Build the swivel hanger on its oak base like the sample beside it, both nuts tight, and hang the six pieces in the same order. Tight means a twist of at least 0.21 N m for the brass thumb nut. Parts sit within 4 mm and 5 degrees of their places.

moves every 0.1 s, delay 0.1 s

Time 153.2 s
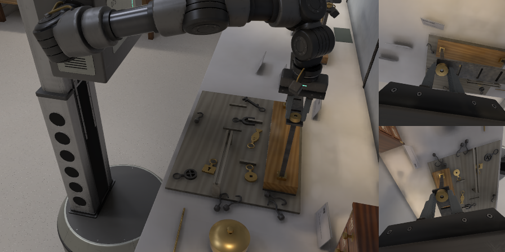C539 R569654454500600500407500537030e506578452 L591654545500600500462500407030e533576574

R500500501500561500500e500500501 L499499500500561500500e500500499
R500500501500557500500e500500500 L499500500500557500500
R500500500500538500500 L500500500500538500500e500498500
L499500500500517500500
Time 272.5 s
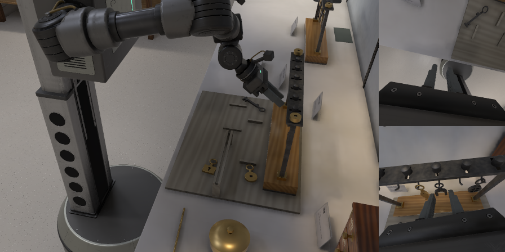C539 R569670494574564480488484402036e510584462 L525667600500600500477500403024e516572655

R484533486472474529500
R483533486473472531500
R482531486476471532500e503513501
R482531486478469532500e504521498
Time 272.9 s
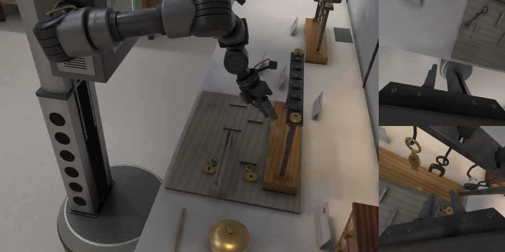C539 R562682488551582475534453419037e510584463 L525667600500600500477500403024e516572655

R482531485482468532500e504523498
R482532485484466533500e504521505
R482531486487466533500e504525507
R482530487489466533500e504526513
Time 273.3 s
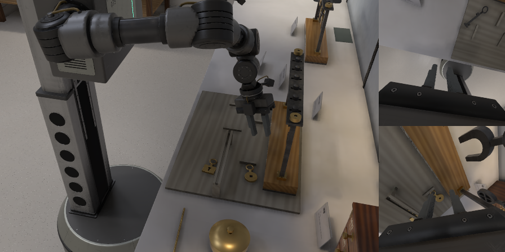C539 R555695482524592470583465457037e511593463 L525667600500600500477500403024e516572655

R485529487493470529500
R488527487496476523500
R492525489498485514500
R496521491499493506500e500523500 Le499500500
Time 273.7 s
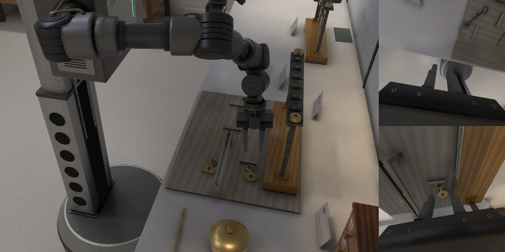C539 R549707477500594467600497494037e513602468 L525667600500600500477500403024e516572655

R499513495e500517495
R500506498500500500500
hold
hold
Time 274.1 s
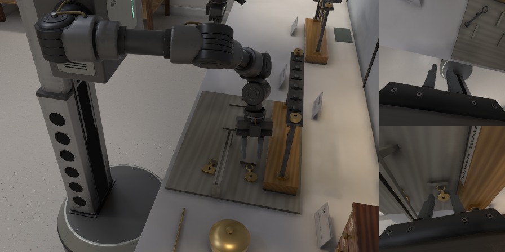C539 R549712475499594466600500497037e513609468 L525667600500600500477500403024e516572655

hold
hold
R499507496
R499515494500501500500
R499519493
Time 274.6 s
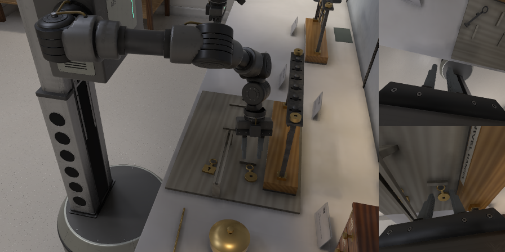C539 R549712475499594466600500497037e513609468 L525667600500600500477500403024e516572655

R499518494
R499514494e499517495
R499510496
hold
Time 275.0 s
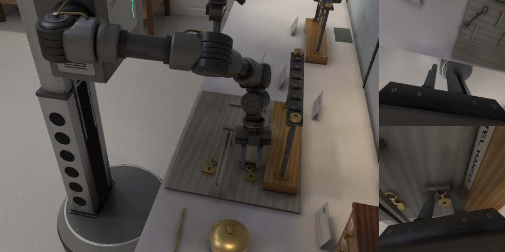C539 R548719473499594466600500497037e512615467 L525667600500600500477500403024e516572655

R500502500
R500500500
R500500500500500500497
hold
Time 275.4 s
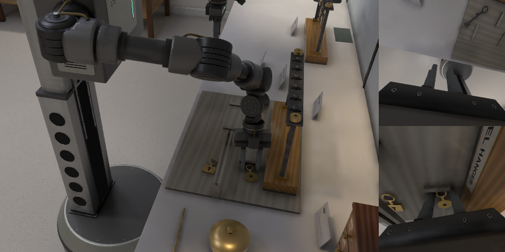C539 R548721472499594466600500497037e512617466 L525667600500600500477500403024e516572655

R500500500500500500497
hold
R500500500500500500497
hold
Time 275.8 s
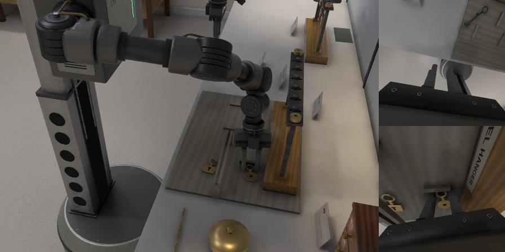C539 R548721472499594466600500497031e512617466 L525667600500600500477500403024e516572655

R500500500500500500497
hold
hold
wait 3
R499484500
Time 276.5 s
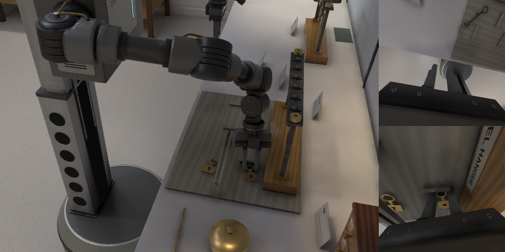C539 R548721472499594466600500497027e512617467 L525667600500600500477500403024e516572655

R499467500
R498447500501501500500
R495440501501503500500
R488445504502508500500e497453489
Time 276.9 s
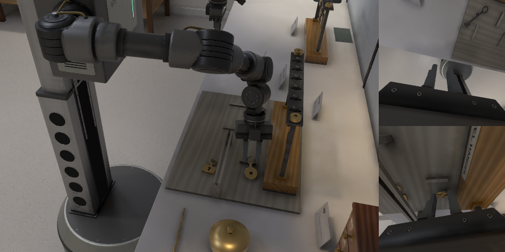C539 R548709472499594466600500496027e512608463 L525667600500600500477500403024e516572655

R481458506503512500500e495458490
R478470507504515500500e494466489
R479475509506520499500e494477485
R486474512509531497500e492479479
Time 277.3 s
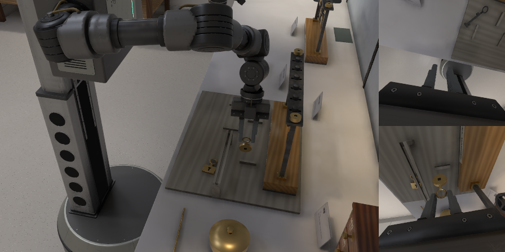C539 R542691474495595471598500482027e511591458 L525667600500600500477500403024e516572655

R495470514513541495500e490480472
R504470515517544490500e486485459
R510474514519541485500e481494446
R513479511521534478500e477503440
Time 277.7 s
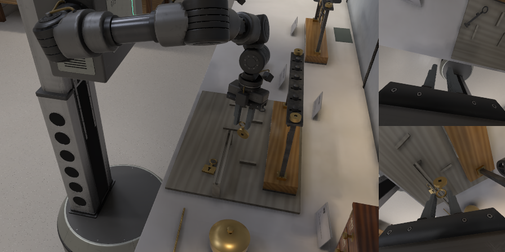C539 R539680480493599490578499437027e506584446 L525667600500600500477500403024e516572655

R514481510521529473500e474507441
R513482509519525469500e476510451
R513482507516524468500e481511464
R515482505513523466500
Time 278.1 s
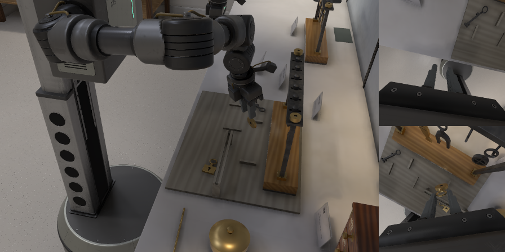C539 R544672484529595514544499410027e497585424 L525667600500600500477500403024e516572655

R518484503510523465500
R525489499507523464500
R531495495505523465500
R534501492502521468500
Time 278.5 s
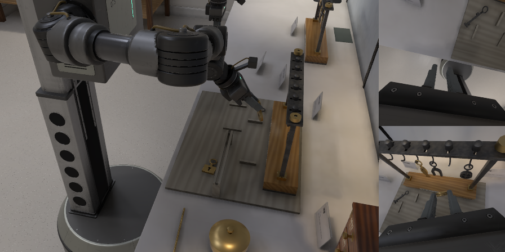C539 R552666485573568509513500401027e496591422 L525667600500600500477500403024e516572655

R532504493499517475500
R524505496499514491500e520519542
R517504497500512506500e512490534
R511501496501510514500e506473522
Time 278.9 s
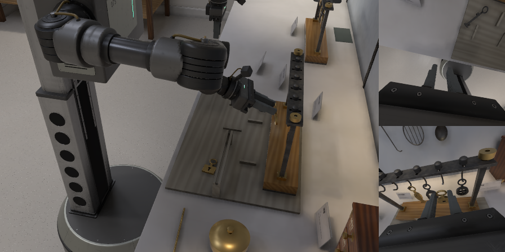C539 R563667483590542490488501401027e506603437 L525667600500600500477500403024e516572655

R507500497502507514500e502471514
R503501498502504510500e500479508
hold
Re500492504
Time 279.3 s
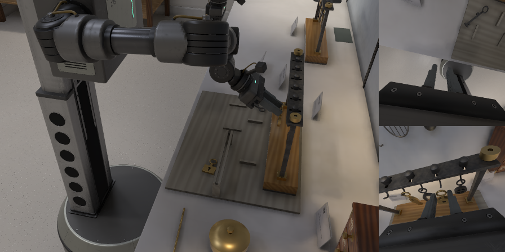C539 R567668482580557482478501403027e507593443 L525667600500600500477500403024e516572655

hold
hold
hold
hold
